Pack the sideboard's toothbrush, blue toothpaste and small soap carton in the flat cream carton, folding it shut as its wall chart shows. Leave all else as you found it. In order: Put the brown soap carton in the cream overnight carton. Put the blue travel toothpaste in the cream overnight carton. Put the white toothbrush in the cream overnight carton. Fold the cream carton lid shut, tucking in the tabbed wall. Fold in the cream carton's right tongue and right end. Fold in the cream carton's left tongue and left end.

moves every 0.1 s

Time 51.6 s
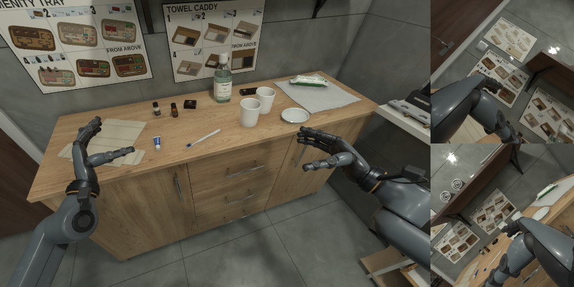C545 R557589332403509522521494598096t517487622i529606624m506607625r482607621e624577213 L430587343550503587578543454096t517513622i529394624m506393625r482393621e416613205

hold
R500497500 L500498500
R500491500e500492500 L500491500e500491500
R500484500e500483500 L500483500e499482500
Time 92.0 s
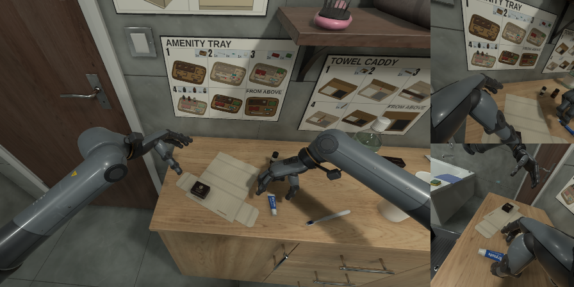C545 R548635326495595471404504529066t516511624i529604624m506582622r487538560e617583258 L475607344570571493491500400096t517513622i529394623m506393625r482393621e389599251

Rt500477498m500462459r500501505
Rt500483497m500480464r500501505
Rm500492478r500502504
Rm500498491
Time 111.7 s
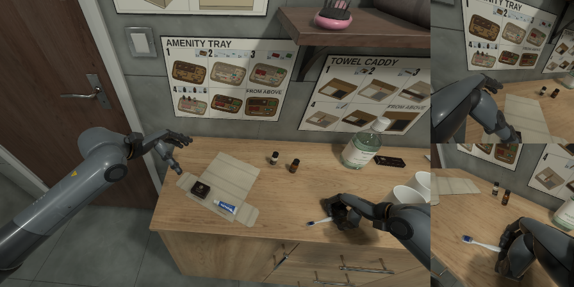C545 R591649313466594492491505599001t518531607i525554609m506544575r487540566e615589204 L475607344570571493491500400096t517513622i529394623m506393625r482393621e389599251

R500483500t500505499i500496498m500500497
R495473502500501500500m500500497r500500497
R486470506500504500500i499495498m500500497r500500497
R475473512500507500500i500496498m500500497
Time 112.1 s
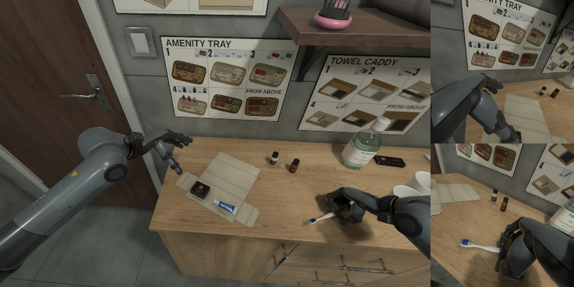C545 R588639314466594493493505600000t517532607i525554609m506544570r487540562e616587204 L475607344570571493491500400096t517513622i529394623m506393625r482393621e389599251

R463479518500511500500i500495498m500500497r500501497
R454486521500513500500t501505498i500495497m500500497
R451489522500514500500i500494497m500500497r500501498
R451493522500514500500t501506497i499493496m500500497r500501498
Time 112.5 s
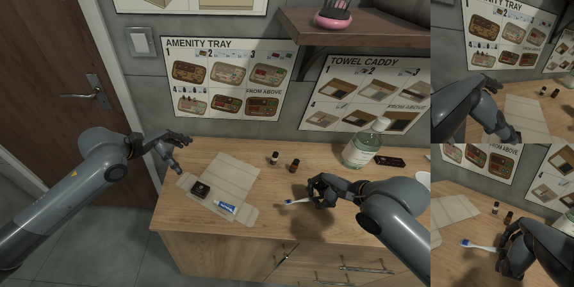C545 R570632322466594498511506599000t517532608i524554610m506544567r487541559e615595213 L475607344570571493491500400096t517513622i529394623m506393625r482393621e389599251

R451496522501514500500t501507497r500501498
R450499520501514500500t501508497i499492495m500501498r500501498
R448500515500514500500
R447500509500514500500
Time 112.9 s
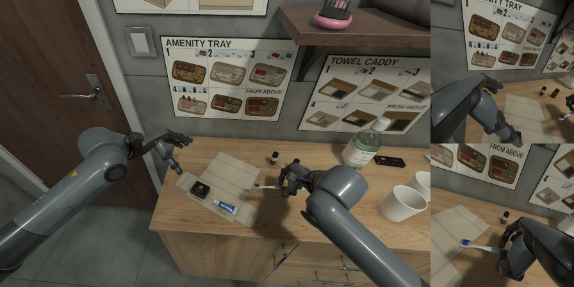C545 R549631330466594505531506595000t517532608i524553610m506545564r486543557e605609230 L475607344570571493491500400096t517513622i529394623m506393625r482393621e389599251

R444501502501514500500
R445504499501514500500
R445508500500514500500
R448512503500514500500
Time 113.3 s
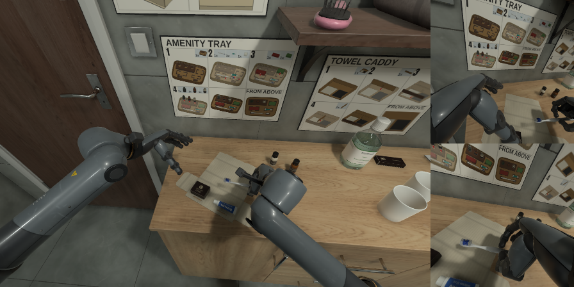C545 R525633331468594513550505586000t517532608i524553610m506545564r486543557e587619243 L475607344570571493491500400096t517513622i529394623m506393625r482393621e389599251

R451516505500513500500
R458516506500511500500
R467513505500509500500e470503515
R479508503500506500500
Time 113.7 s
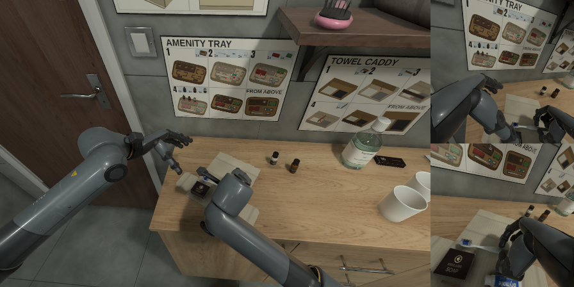C545 R507639334471594518564505576000t517532608i524553610m506545564r486543557e570623250 L476607344570571493491500400096t517513622i529394623m506393625r482393621e389599251

R491504502
Rt502507497i500493495
Rt502504498i500495497m500500499
Ri500496497m500500501
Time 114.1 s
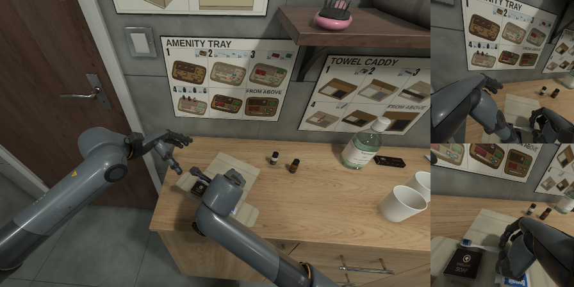C545 R504640334471594519566505575001t517532608i524553610m506545564r486543557e568623252 L475607344570571493491500400096t517513622i529394623m506393625r482393621e389600251

Rr500500501
hold
Rt501503499m500500501
hold
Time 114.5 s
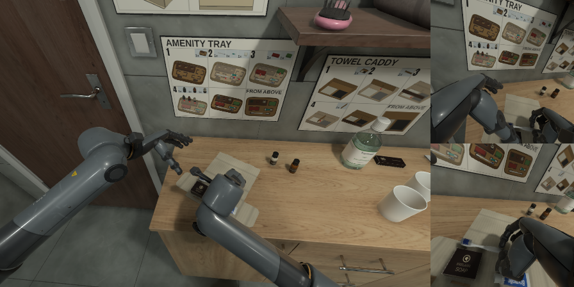C545 R505640334471594519566505575001t517532607i525554610m506545565r486543558e568623252 L475607344570571493491500400096t517513622i529394623m506393625r482393621e389599251

hold
R499507501
R498514501
R498514501
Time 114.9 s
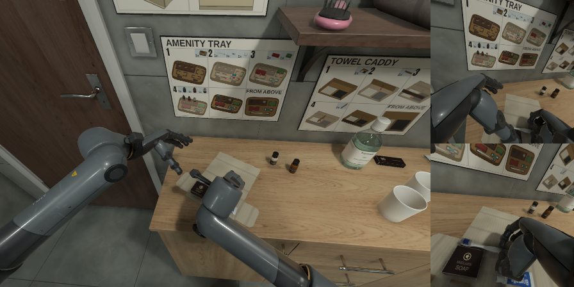C545 R504644335471594518566505575001t517532607i525554609m506545565r486543558e568623251 L475607344570571493491500400096t517513622i529394623m506393625r482393621e389599251

R499512501
R499510500
R500509499
hold
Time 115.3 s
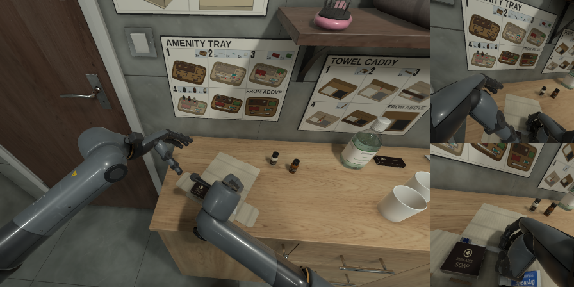C545 R504647335471594519566505575001t517531608i524553609m506545565r486543558e568623250 L475607344570571493491500400096t517513622i529394623m506393625r482393621e389600251

R500503500t501504498r500499501
Rt501506498
Ri499495498m500500499r500500499
Rt501505498i500496498r500501499
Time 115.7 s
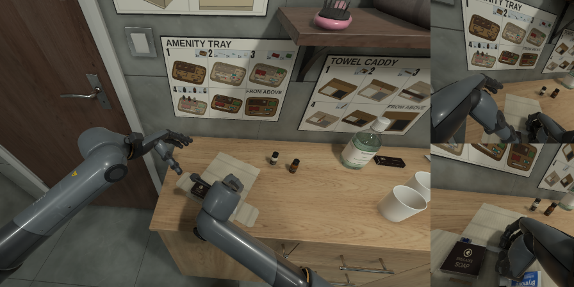C545 R504647335471594519566505575001t517532607i524553609m506545565r487542558e568623250 L475607344570571493491500400096t517513622i529394623m506393625r482393621e389600251

R500501500t500502499i500498499
R500499500t500499500i500501500m500500501r500500501
Rt500498500m500500501
Rt500497500i500502500
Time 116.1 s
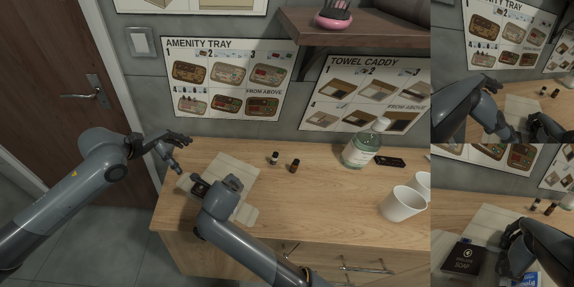C545 R504647335471594519566505575003t517530607i525554609m506545565r487542558e568623250 L475607344570571493491500400096t517513622i529394623m506393625r482393621e389599251

Rt500497500i500503500
Rt500496500i500504500
hold
hold
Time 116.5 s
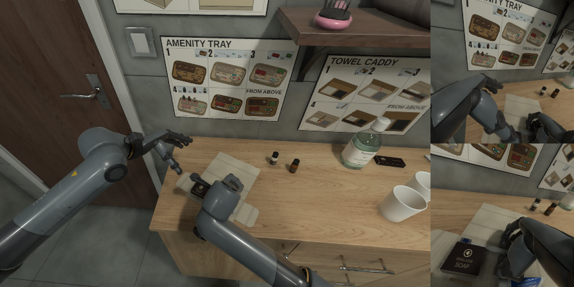C545 R504647335471594519566505575009t517526607i525558609m506545565r487542558e568623250 L475607344570571493491500400096t517513622i529394623m506393625r482393621e389599251

Rt500500501i500503500m500500502r500499502
Rt500502500i500504500m500499504r500499504
Rt500503500m500499506r500499505
Rt500503500m500500505r500499505
